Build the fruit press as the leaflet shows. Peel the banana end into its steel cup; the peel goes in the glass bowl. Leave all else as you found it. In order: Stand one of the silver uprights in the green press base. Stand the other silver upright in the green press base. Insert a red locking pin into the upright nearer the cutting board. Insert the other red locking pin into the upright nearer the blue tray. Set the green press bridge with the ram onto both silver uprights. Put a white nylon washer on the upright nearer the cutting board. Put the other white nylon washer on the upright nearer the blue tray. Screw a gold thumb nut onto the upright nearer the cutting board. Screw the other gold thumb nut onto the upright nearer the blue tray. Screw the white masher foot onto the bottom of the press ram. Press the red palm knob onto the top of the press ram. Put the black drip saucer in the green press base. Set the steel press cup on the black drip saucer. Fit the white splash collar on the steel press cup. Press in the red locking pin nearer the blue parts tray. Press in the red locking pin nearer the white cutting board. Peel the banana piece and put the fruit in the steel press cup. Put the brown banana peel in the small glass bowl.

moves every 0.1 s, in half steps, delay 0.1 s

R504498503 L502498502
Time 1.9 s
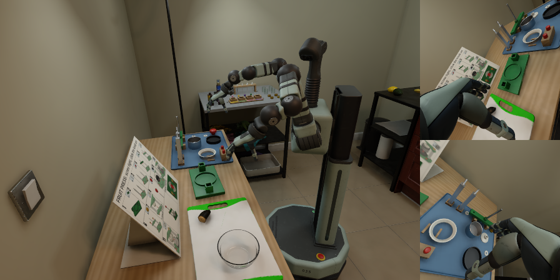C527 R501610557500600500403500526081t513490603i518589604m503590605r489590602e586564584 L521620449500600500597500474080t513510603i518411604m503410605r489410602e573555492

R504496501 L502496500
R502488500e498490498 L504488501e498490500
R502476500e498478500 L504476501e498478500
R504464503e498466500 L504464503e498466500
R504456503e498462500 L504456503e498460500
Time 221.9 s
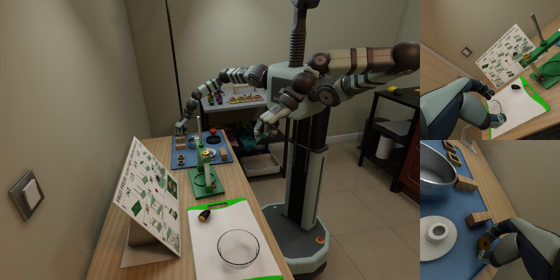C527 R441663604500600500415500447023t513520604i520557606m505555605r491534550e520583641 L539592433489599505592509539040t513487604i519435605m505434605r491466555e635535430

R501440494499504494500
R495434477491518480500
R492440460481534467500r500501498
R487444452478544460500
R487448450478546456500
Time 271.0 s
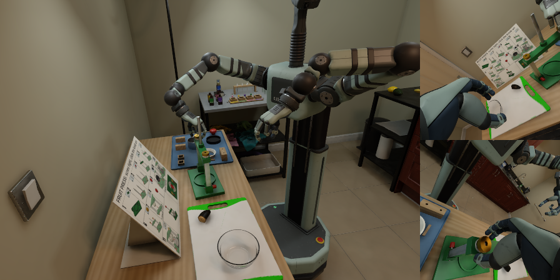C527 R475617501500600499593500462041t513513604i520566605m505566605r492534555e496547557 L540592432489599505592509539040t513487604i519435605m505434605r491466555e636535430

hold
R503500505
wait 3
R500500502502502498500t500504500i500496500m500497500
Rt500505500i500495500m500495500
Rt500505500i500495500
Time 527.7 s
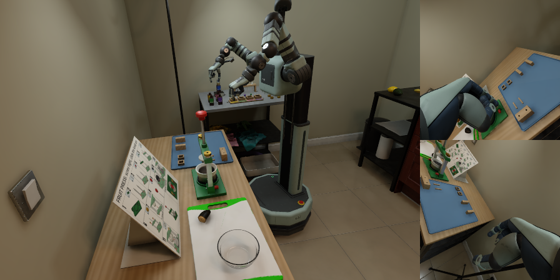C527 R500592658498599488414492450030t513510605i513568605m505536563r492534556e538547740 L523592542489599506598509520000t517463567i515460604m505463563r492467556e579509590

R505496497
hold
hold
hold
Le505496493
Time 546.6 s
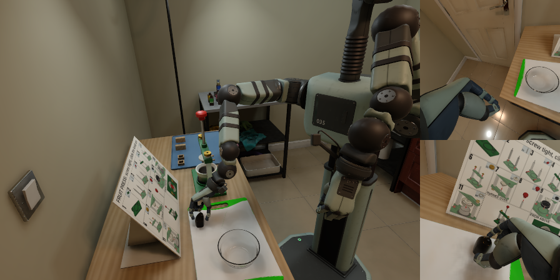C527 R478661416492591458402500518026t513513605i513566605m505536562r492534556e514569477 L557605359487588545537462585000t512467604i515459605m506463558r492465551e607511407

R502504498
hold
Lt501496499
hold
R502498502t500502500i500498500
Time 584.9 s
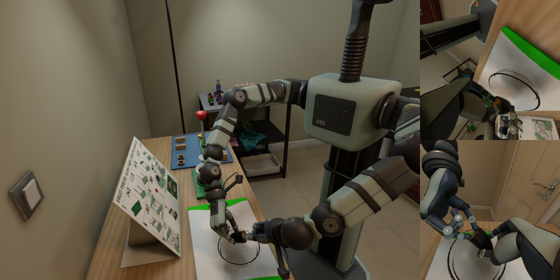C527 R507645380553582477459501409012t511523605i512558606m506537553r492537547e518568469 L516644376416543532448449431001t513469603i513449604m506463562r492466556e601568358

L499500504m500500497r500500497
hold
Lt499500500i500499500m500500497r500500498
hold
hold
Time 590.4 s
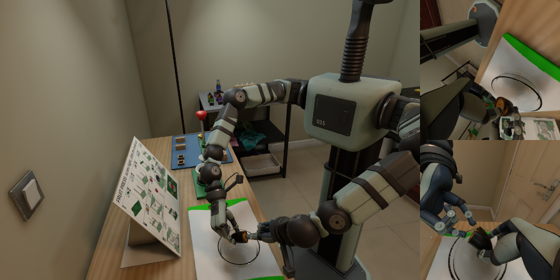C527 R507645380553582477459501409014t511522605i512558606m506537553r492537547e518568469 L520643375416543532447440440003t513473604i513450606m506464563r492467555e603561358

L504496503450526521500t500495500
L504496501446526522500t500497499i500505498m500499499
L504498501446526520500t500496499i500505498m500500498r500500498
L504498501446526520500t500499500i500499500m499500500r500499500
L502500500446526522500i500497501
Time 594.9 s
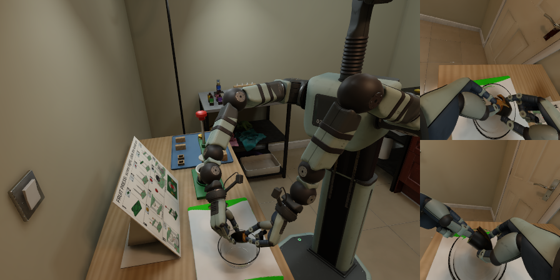C527 R507645380553582477459501409014t511522605i512558606m506537553r492537547e518568469 L518644377411538525495437577000t513468604i513453605m505464562r492466555e584544389

Lt500505500i499494500
L500498502i499494500
Lt500505500i499494500
Lt500505501
Lt500505501i499494501
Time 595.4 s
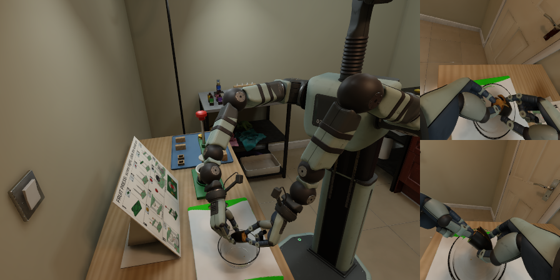C527 R507645380553582477459501409014t511522605i512558606m506537553r492537547e518568469 L518644377411538525495437577001t513471604i513450604m505464562r492466555e583544389

Lt500505501
L500500502t500506501
Lt500505501i499494501
Lt500499500i500501500m500500499r500500499
L500500502t500498500m500500498r500500498
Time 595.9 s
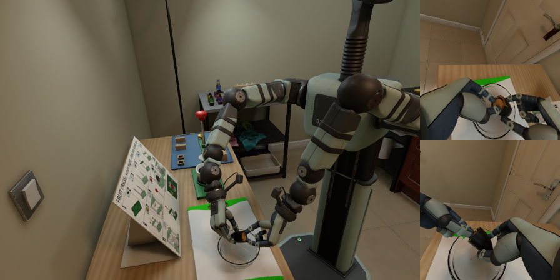C527 R507645380553582477459501409013t511522605i512558606m506537553r492537547e518568469 L518644377411538525495437577001t513471604i513450604m505464562r492466555e583544389

Lm500500497r500500497
L500500502m500500497
Lt500499500i500501500r500500498
Li500499500m500500498r500499498
Lt500501500r500499499
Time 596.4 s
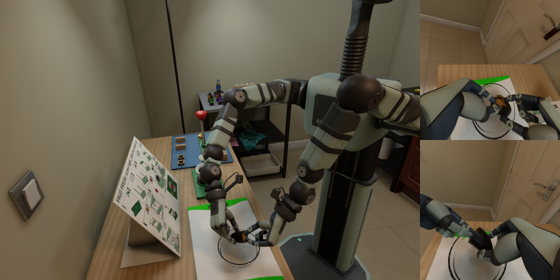C527 R507645380553582477459501409013t511522605i512558606m506537553r492537547e518568469 L517644377411538525495437577000t513468603i514452604m506463559r492466552e583544389

hold
Lt500502501m500500501r500500501
Lt500501501i500499501
Lt500499500i500500501
Lt499500500
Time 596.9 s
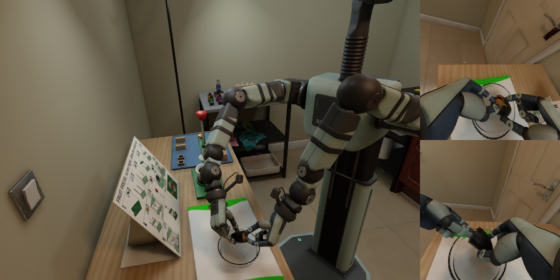C527 R507645380553582477459501409013t511522605i512558606m506537553r492537547e518568469 L517644377411538525495437577000t513468604i514452604m506463559r492465552e583544389

Lm500500499
Lt500501500
Lm499500500
Lm500500501
Li500499500r500500501
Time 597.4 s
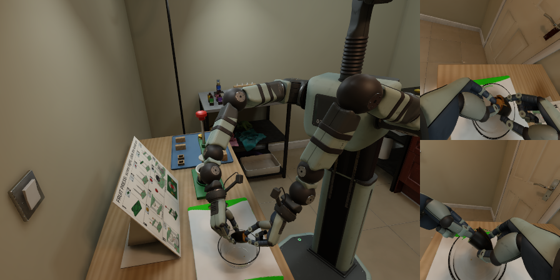C527 R507645380553582477459501409013t511522605i512558606m506537553r492537547e518568469 L517644377411538525495437577000t513468603i514452605m505463559r492465552e583544389

Lt500501501m500500501
Lm500500501
Li499498501
Lt500503501i499497501m500500501r500501501
Lt500506501i499495501m500500502r500501502
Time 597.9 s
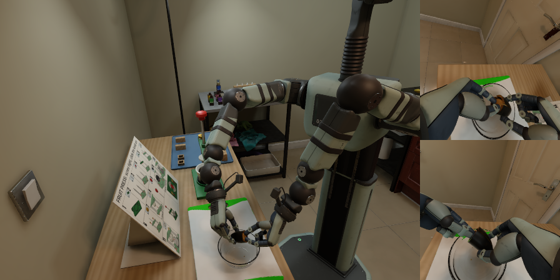C527 R507645380553582477459501409013t511522605i512558606m506537553r492537547e518568469 L517644377411538525495437577000t513468604i514452605m505463560r492466553e583544389

Lt500508501i499494501
Li499493501m500500502
Lt499508501i499493501r500500501
Lt499509501i499492501
Lt499509501i499491501
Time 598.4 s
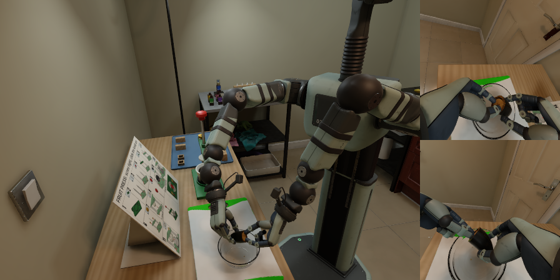C527 R507645380553582477459501409013t511522605i512558606m506537553r492537547e518568469 L517644377411538525495437577001t513471604i513450604m505463562r492466555e583544389

Lt499510501
Li498491502
L498500502i499493501
Lt500495499i500502499m500500499r500500499
Lt501491499i501505499m500500498r500500498
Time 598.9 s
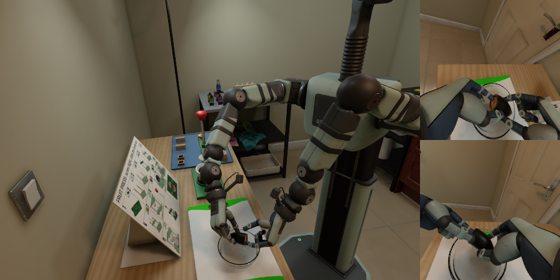C527 R507645380553582477459501409012t512523605i512558606m506537553r492537547e518568468 L517644377411538525495437577014t512480605i512443605m505463562r492466555e583544389

Li501505499m500500497r500500497
L502498502m500500497
Lm500500497r500500498
Lr500499498
Li500502500
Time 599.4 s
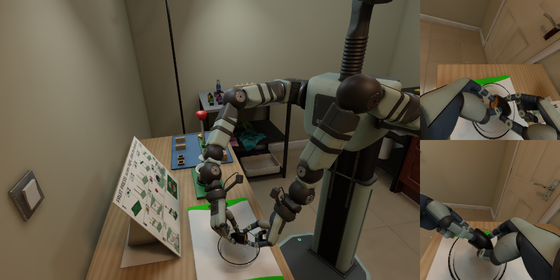C527 R507645380553582477459501409012t512523605i512558606m506537553r492537547e518568468 L517644377411538525495437577006t513474604i513446605m506463558r492466552e583544389

Lt500502500i500499501m500501503r500500504
Lt500503500
hold
Li499500500m500500502
Lt500500501
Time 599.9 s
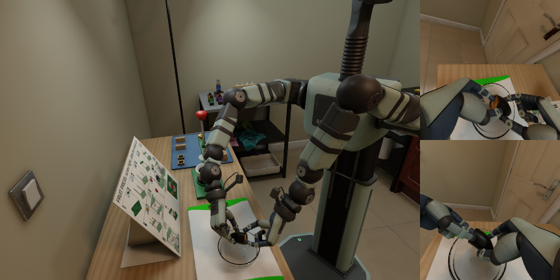C527 R507645380553582477459501409012t512523605i512558606m506537553r492537547e518568468 L517644377411538525495437577008t513476604i513446605m506464561r492466556e583544389

Lt500499500m500499501
hold
hold
hold
hold
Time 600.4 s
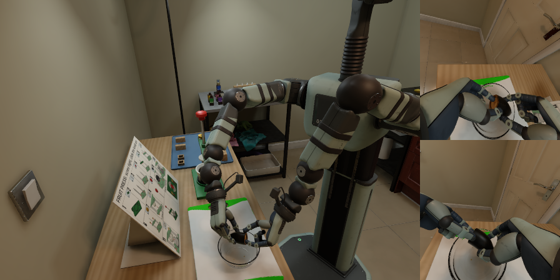C527 R507645380553582477459501409012t512523605i512558606m506537553r492537547e518568469 L517644377411538525495437577008t513475604i513446605m506464562r492466556e583544389

L506498499i500501500
L512494498
L517492496
L519492495
L519492497
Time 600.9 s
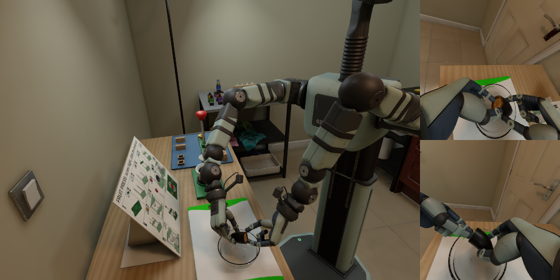C527 R507645380553582477459501409012t512523605i512558606m506537553r492537547e518568468 L520643377411538525495437577008t513475604i513446605m506464562r492466556e584543388

L515494496
L510496500
hold
hold
hold
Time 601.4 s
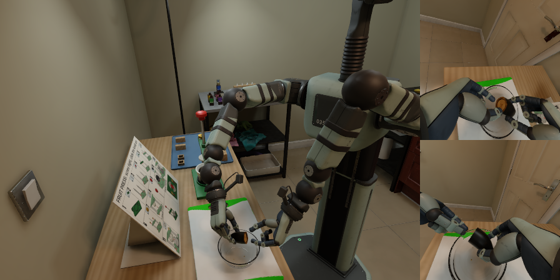C527 R507645380553582477459501409012t512523605i512558606m506537553r492537547e518568468 L521642376411538525495437577008t513475604i513446605m506463562r492466556e585542388

hold
hold
hold
hold
hold
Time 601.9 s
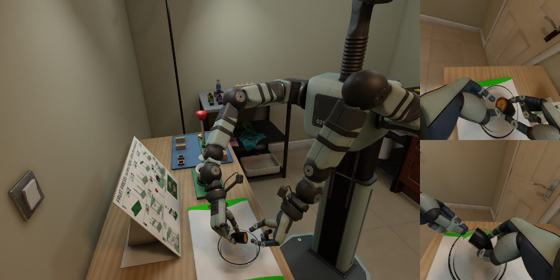C527 R507645380553582477459501409012t512523605i512558606m506537553r492537547e518568468 L521642376411538525495437577008t513475604i513446605m506463562r492466556e585542388

L500500500499502504500i500501500
L496502499497506508500t500496500i501505500
L496504497495508507500
L496504497495508507500t500496500i501506500
L496502499495508507500t500496500
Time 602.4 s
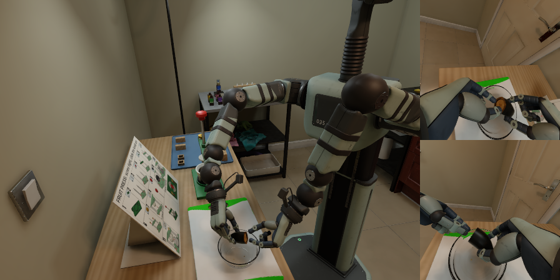C527 R507645380553582477459501409012t512523605i512558606m506537553r492537547e518568468 L520643376410534529503439579001t513471604i514452606m506463562r492466556e585544386

L496502501495508509500t500498500i500501500e492518501
L496504499495508509500t500496499i500505498r500500499
L496504499495508507500t499500500i500501500r499500500
Lt500499500i500502500r499500500
Lt501493498i501506498m500500499r500500499
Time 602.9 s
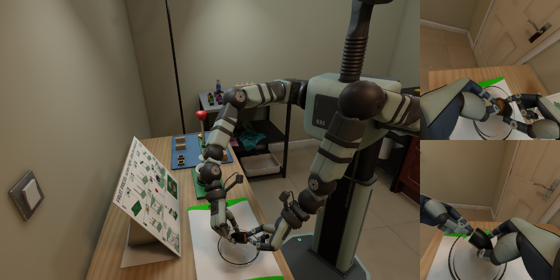C527 R507645380553582477459501409012t512523605i512558606m506537553r492537547e518568469 L519644376410530533510443581000t512469604i514455605m506463562r491466555e583548386

Lt502486495i503513494m500500497r501500497
Lt500500501i500497501m500500501r501500500
hold
Lr500500502
Lt500501500
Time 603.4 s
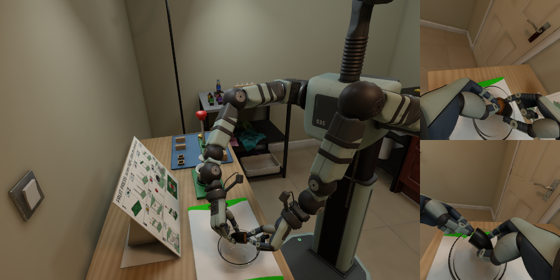C527 R507645380553582477459501409012t512523605i512558606m506537553r492537547e518568469 L519644376410530533510443581000t513468605i514454606m506463563r492466555e583548386

hold
hold
L502498502
L499500504
L497502504
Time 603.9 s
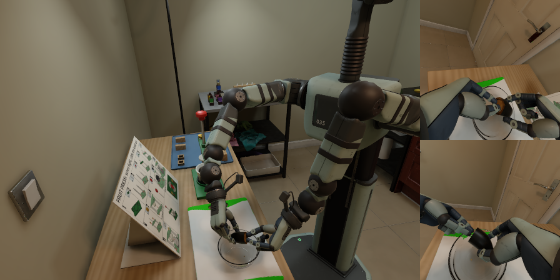C527 R507645380553582477459501409012t512523605i512558606m506537553r492537547e518568469 L518644376410530533510443581000t513468604i514454606m506463563r492466555e583548386

L497502504
L497500504
hold
hold
hold
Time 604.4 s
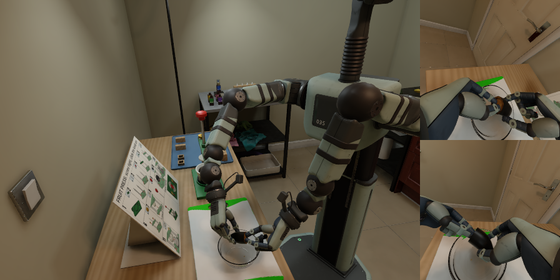C527 R507645380553582477459501409012t512523605i512558606m506537553r492537547e518568469 L518645376410530533510443581000t513468604i514453606m506463563r492466555e583548386

hold
Li499500499
L500500502t500503500i499497499
Lt500505500i499493499
Lt500505500i499494500
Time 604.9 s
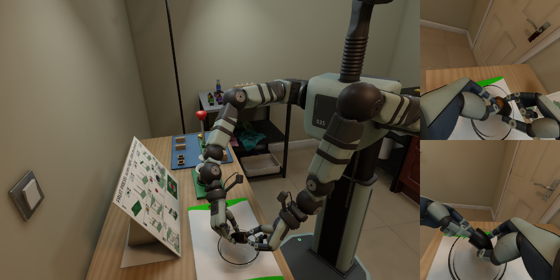C527 R507645380553582477459501409012t512523605i512558606m506537553r492537547e518568469 L518645376410530533510443581000t513469604i514452604m506463563r492466555e583548386

Lt500505501i499495501
L500498502t500506501i499496502
Li499495501
L497500504t500506501i499495501
L497500504t500506501i499494501
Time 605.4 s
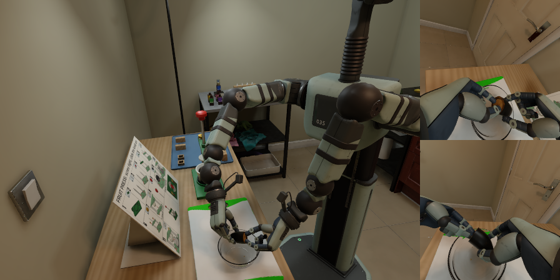C527 R507645380553582477459501409012t511523605i512558606m506537553r492537547e518568469 L517645376410530533510443581001t513471604i513451604m506463563r492466555e583548386

Lt500506501i499493502
Lt500507501
Li499492502
Lt500508502
Li498491502
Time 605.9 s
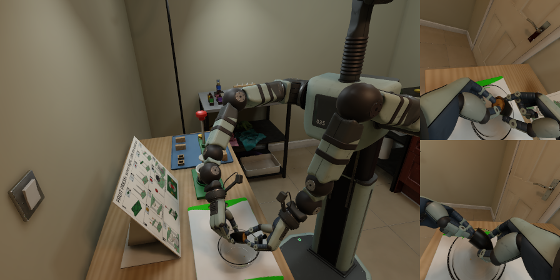C527 R507645380553582477459501409012t511523605i512558606m506537553r492537547e518568469 L517645376410530533510443581002t513472604i513451605m506463563r492466555e583549386

Lt500508502
Li498490502
L497500504t499509502
L495500503i498490502
L495500503i498489502
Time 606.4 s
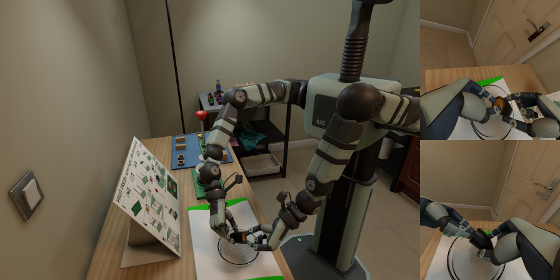C527 R507645381553582477459501409012t511523605i512558606m506537553r492537547e518568469 L517645376410530533510443581002t513472604i513450605m506463563r492466555e583549386

L495500503t500510502
hold
Li498488502
Lt500511502
Li498487502
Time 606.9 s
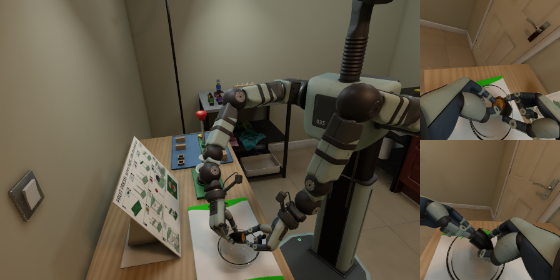C527 R506645381553582477459501409013t510523605i512559606m506537553r492537547e518568469 L517645376410530533510443581002t513472604i513450605m506463563r492466555e583549386

hold
Lt499508500i501500500
Lt500507500i500501500
Lt500508500i500499500
Lt499511500i499497501
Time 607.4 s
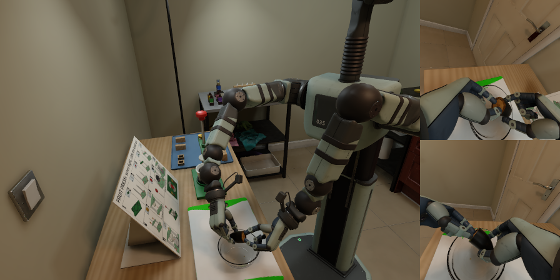C527 R507645381553582477459501409012t510523605i512558606m506537553r492537547e518568469 L517645376410530533510443581002t513474604i514455604m506463563r492466555e583549386

Lt499514501
Lt499513501
hold
Lt501494500
hold
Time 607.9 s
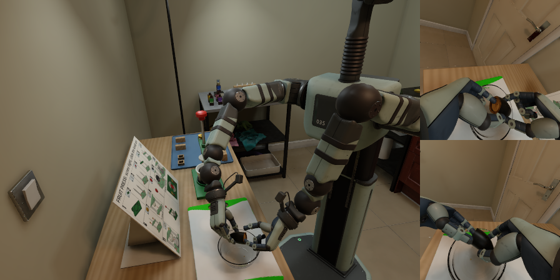C527 R507645380553582477459501409012t511523605i512558606m506537553r492537547e518568469 L516645377410530533510443581016t512486604i513452605m506463563r492466555e582549386

hold
hold
hold
Lt500497500
hold
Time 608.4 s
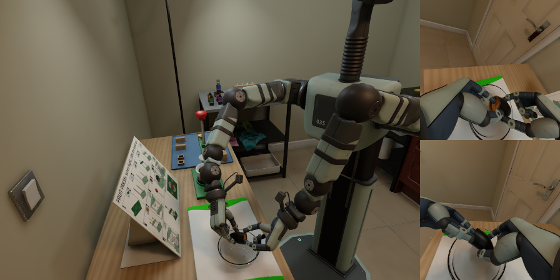C527 R507645380553582477459501409012t511523605i512558606m506537553r492537547e518568469 L516645377410530533510443581009t513479604i513451605m506463563r492466555e582549386

Lt500496500
Lt500497500
Lt500498500
Lt499500500
Lt499501500
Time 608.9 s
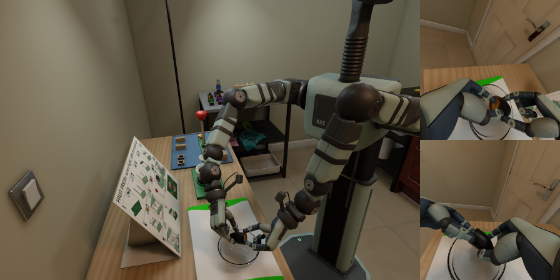C527 R507645380553582477459501409012t511523605i512558606m506537553r492537547e518568469 L516645377410530533510443581009t512478605i513450605m506463563r492466555e582549386

Lt499503500
Lt499503500
Lt500502500
L508498499t501499500
L515496496
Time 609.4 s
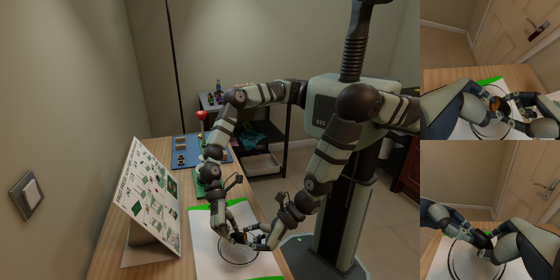C527 R507645380553582477459501409012t512523605i512558606m506537553r492537547e518568469 L517645377410530533510443581011t512481605i513451605m506463563r492466555e583549386

L513496496t501498499
L506496499
hold
hold
hold
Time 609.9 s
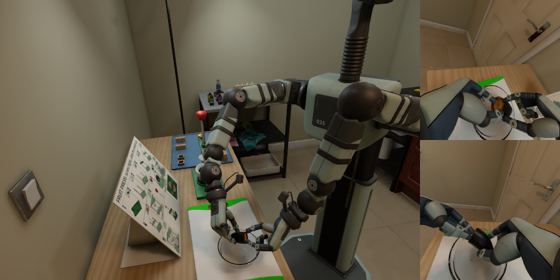C527 R507645380553582477459501409012t512523605i512558606m506537553r492537547e518568469 L518645376410530533510443581009t513479604i513451605m506463563r492466555e583548386

hold
Lt500500501
hold
hold
hold
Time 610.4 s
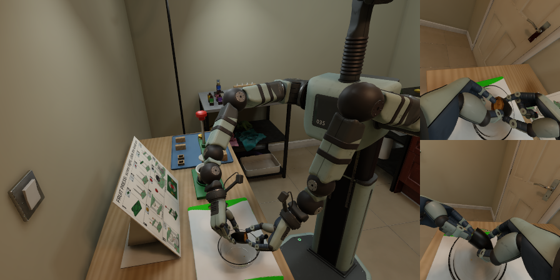C527 R507645380553582477459501409012t512523605i512558606m506537553r492537547e518568469 L518645376410530533510443581009t513479605i513451605m506463563r492466555e583548386

hold
hold
L508498499t500497500i499495500
L513494496t500500499i499492500
R504494501 L511490496t500504500i500489500
